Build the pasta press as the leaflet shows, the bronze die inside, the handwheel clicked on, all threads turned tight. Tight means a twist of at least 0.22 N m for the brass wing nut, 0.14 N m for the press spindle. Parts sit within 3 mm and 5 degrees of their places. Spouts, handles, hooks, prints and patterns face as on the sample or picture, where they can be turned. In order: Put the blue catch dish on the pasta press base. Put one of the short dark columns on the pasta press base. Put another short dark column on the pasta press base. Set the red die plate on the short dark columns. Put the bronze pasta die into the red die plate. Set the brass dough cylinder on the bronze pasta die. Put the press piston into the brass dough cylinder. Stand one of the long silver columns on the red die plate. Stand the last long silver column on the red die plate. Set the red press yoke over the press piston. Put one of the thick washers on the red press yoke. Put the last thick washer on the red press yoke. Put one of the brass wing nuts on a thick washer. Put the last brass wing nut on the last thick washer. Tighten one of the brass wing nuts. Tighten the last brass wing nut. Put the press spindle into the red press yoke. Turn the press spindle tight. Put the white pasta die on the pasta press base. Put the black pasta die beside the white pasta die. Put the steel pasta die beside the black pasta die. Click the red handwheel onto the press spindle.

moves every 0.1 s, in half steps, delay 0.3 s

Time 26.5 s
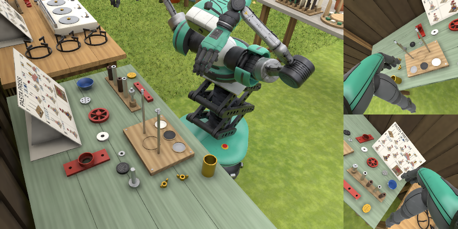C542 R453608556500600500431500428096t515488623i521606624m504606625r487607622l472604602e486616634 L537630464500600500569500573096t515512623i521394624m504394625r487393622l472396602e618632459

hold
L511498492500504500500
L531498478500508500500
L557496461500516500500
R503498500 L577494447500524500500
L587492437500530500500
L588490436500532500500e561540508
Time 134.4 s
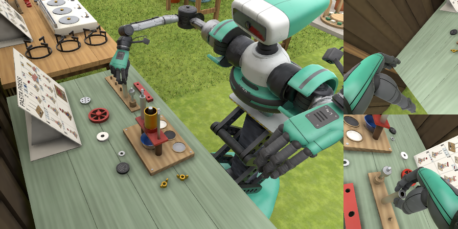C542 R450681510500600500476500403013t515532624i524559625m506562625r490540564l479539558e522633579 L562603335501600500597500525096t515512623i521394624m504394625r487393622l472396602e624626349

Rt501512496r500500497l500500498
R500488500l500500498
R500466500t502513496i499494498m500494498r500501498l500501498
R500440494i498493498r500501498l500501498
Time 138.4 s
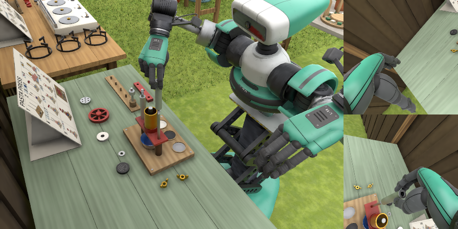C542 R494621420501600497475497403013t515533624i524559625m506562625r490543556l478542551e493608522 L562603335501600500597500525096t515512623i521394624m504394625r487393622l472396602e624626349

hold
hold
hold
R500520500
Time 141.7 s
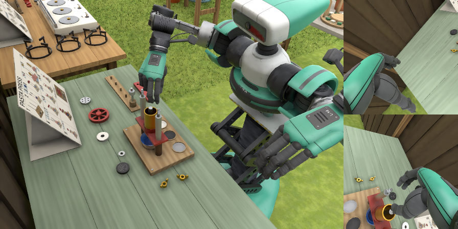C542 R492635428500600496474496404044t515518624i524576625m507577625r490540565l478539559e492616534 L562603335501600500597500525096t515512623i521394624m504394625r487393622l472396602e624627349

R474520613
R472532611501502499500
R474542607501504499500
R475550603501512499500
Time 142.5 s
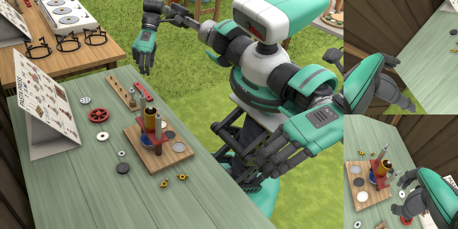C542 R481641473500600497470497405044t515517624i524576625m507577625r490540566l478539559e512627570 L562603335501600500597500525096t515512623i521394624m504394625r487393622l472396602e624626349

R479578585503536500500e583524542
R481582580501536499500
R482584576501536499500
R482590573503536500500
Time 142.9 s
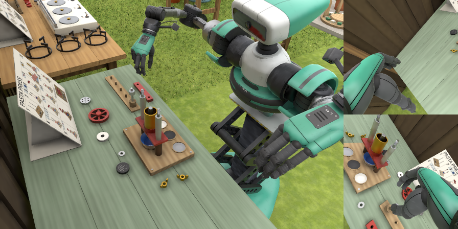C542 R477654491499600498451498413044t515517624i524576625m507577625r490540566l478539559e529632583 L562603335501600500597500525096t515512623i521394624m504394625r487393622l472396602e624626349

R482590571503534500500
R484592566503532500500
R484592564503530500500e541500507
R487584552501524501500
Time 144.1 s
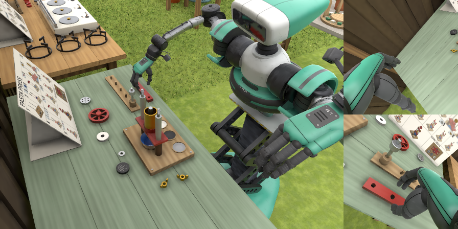C542 R470696522500600500415500448044t515517624i524576625m507577625r490540566l478539559e554634589 L562603335500600500597500525096t515512623i521394624m504394625r487393622l472396602e624627349

R499546499t500502500i500498500r500501500l501500500
R499536499t500504500i500495500m500496500r500501500
R500522500t500503500i500496500m500496500r500500501
Ri500496500m500496500
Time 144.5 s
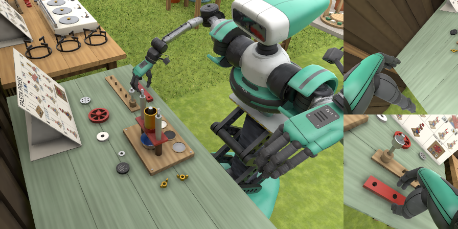C542 R469701522500600500414500448040t515520624i524575625m507576625r490540566l479539559e552634589 L562603335501600500597500525096t515512623i521394624m504394625r487393622l472396602e624627349

Rt500503500i500496500m500496500
Rt500503500i500496500m500496500
Ri500496500m500496500
R500500500t500498500i500496500m500496500
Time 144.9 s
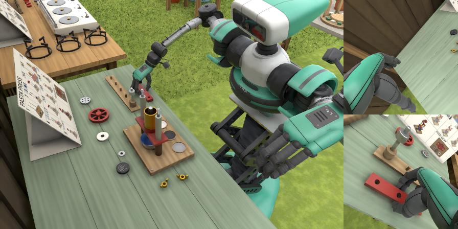C542 R469705522500600500414500448033t515523624i524570625m507571625r490540567l479539559e550633589 L562603335501600500597500525096t515512623i521394624m504394625r487393622l472396602e624627349

Ri500498500m500496500
Rt500501500i500499500m499500500
Rt501510499i499496499m499497499r500500498l500500499
Rt501518496i499492498m499493497r500500497l500500497
Rt502522494i499490497m500490496
Rt501520494r500500497l501500497
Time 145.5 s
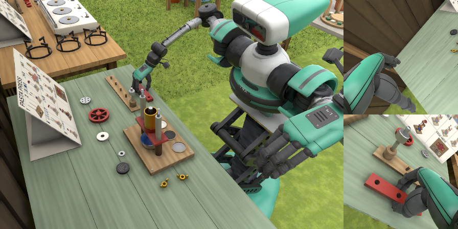C542 R469705522500600500414500448029t515522624i524566625m506566625r490540567l479539559e550633589 L562603335501600500597500525096t515512623i521394624m504394625r487393622l472396602e624627349

Rt502521494i498488496m500489496r500500497l501501498
R501486499i498489497l501501498e507506501
R503464497r500500497l500500498e514508503
R503434486l500500498
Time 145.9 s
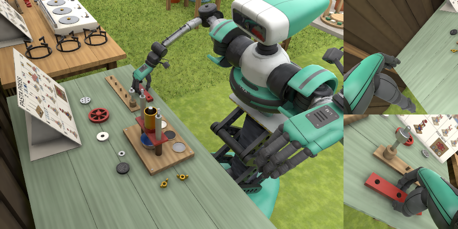C542 R469705522500600500414500448025t515526624i524566625m506566625r490540563l479539556e550633589 L562603335501600500597500525096t515512623i521394624m504394625r487393622l472396602e624627349

R506406469r500500497l500500498
R509394452
R509392444m499490497r499501498l500501498e469506494
R510394439
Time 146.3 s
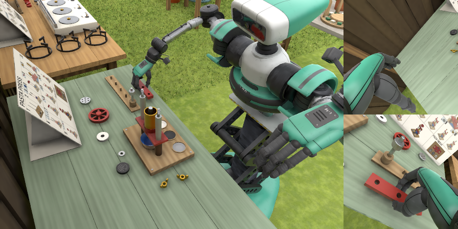C542 R470697521500600500414500448025t515526624i523565625m506565625r491540560l479540554e552634589 L561603335501600500597500525096t515512623i521394624m504394625r487393622l472396602e624626349

R512398438
R512398432t501521494m500490496r500501499l500501499
R513402431
R515404427
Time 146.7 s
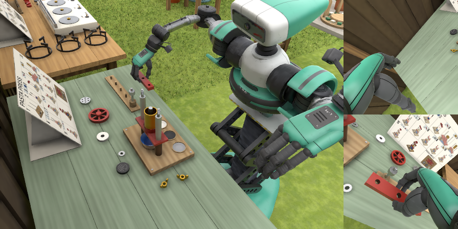C542 R472676509500600500414500448025t515526624i523565625m506565625r490541557l479541552e547635588 L561603335501600500597499525096t515512623i521394624m504394625r487393622l472396602e624627349

R513408422r500501499
R513414417
R516418414e402470431
R519424408500502500500e407462420
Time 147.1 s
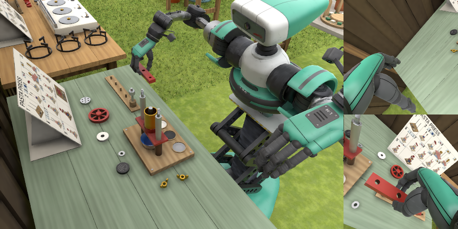C542 R474657495500600500414500448025t515526624i523565625m506565625r490541557l478542551e531633584 L562603335501600500597500525096t515512623i521394624m504394625r487393622l472396602e624627349

R519428405e416456412 Le513494502
R519440400e423456405 Le496500499
R519450394e433458398
R519462388e443460393
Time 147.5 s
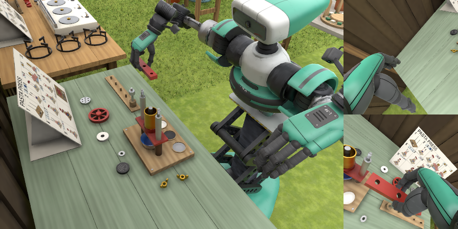C542 R477641478500600500414501449025t515526624i523565625m506565625r490542556l478542551e511627570 L561603335501600500597500525096t515512623i521394624m504394625r487393622l472396602e625626349

R521478387e454466391
R524496387e466472396
R524516390e474480402
R518530407
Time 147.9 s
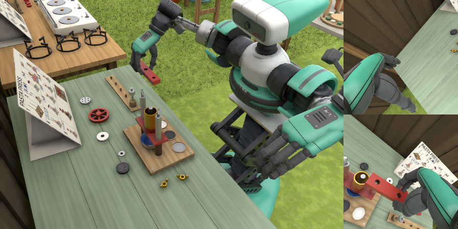C542 R480633456501600501414501449025t515526624i523565625m506565625r490542556l478542551e497619550 L561603335501600500597499525096t515512623i521394624m504394625r487393622l472396602e624627349

R512538435
R506532466
R503516489
hold
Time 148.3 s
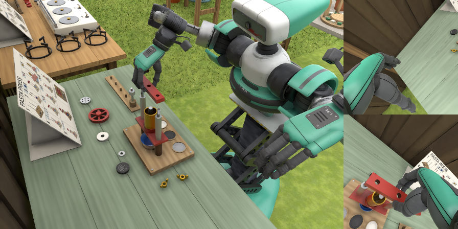C542 R484637435501600501414501449025t515526624i523565625m506565625r490542556l478542551e491614530 L562603335501600500597500525096t515512623i521394624m504394625r487393622l472396602e624626349

hold
hold
R504498501500500503500
R506502503501500504500
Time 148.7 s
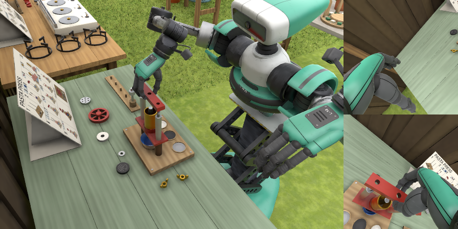C542 R485640433500600500414501449025t515526624i523565625m506565625r490542556l478542551e491616526 L562603335501600500597500525096t515512623i521394624m504394625r487393622l472396602e624626349

R503502503
R501502501
R501504501
R501506501
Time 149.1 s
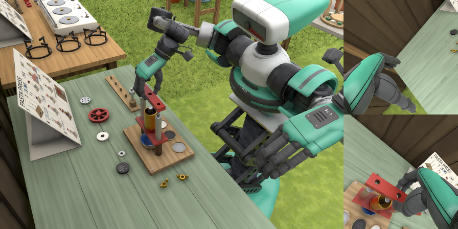C542 R485641433499600501414499449025t515526624i523565625m506565625r490542556l478542551e491616526 L561603335501600500597500525096t515512623i521394624m504394625r487393622l472396602e624626349

R501504501
R500504500
hold
hold
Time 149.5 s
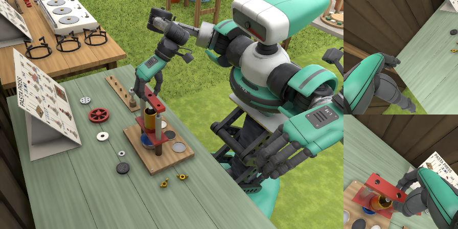C542 R485643433499600501414499449025t515526624i523565625m506565625r490542556l478542551e490616526 L561603335501600500597500525096t515512623i521394624m504394625r487393622l472396602e624626349

R501496501
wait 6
R503514500
R503530500501500501500
R501536501
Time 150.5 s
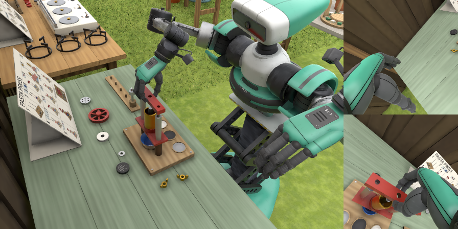C542 R485644433499600501414499449025t515526624i523565625m506565625r490542556l478542551e490617526 L562603335501600500597500525096t515512623i521394624m504394625r487393622l472396602e624626349

R501526501t501516496i499492498m500492497r500501500
R501514501499502501500t500505499i500497499m500497499
R501502501499504501500t500499500i500501500m500501500r500499500
R501500501500504500500t500499500m500501500r500499500
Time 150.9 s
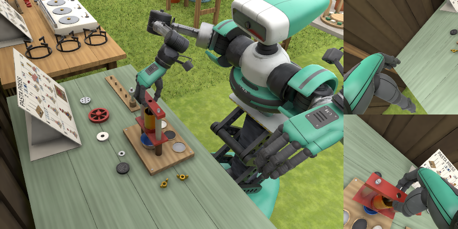C542 R485650433498600502414499449025t515526624i523565625m506565625r490542556l478542551e490619527 L561603335501600500597499525096t515512623i521394624m504394625r487393622l472396602e624626349

Rt500498500i500502500m500502500
Rt500498500i500502500m500502500
R500500500t500495500i500506500m500506500r500500501l500499501
Rt500497500i500505500r500498503
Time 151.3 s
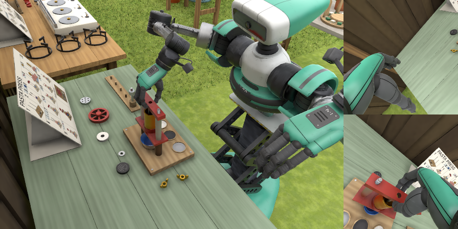C542 R485651433498600501413499451028t515524624i524567625m506567626r490542556l478542551e490620527 L562603335501600500597500525096t515512623i521394624m504394625r487393622l472396602e624626349

Rt500499500r500499506l500499504
Rr500499504l500499503
R500490500r500500503l501499506
R500474500r500500502e503484500
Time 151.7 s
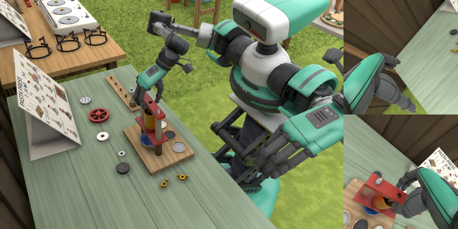C542 R485651433498600501413499451038t515520624i524572625m506573626r490540558l478541552e490620526 L562603335501600500597500525096t515512623i521394624m504394625r487393622l472396602e624626349

R501460501l501499504
R501456501r500500502l500500502
R501464501m500499499r500500502
Rr500500502l500500501
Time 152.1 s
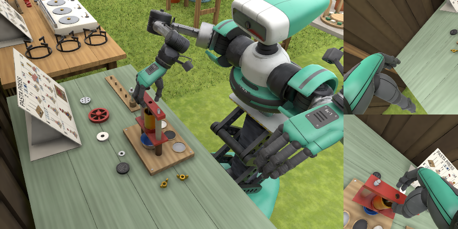C542 R485648433498600501413499451037t515521624i524573625m506573626r490540563l479539558e490619526 L562603335501600500597500525096t515512623i521394624m504394625r487393622l472396602e624626349

Rr500500502
R500500500
hold
hold
